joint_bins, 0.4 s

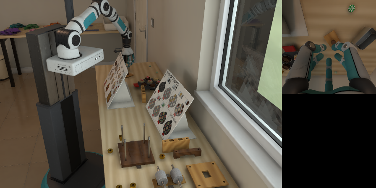R joints -85 60 76 -1 44 16, 113 637 971, 1 0 -100, 34 94 0, 35, tips 0 -25 146, 24 -8 146, 15 21 146, -15 20 146, -24 -8 146. Torso joints 872. Base. Camera 1132 -1223 1773, -39 80 -46, 90 43 0

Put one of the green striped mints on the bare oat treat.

98 133 127 128 124 145 56 128 128 128 128 128 128 128 128 128 128 128 128 128 128 128 128 128 128 128
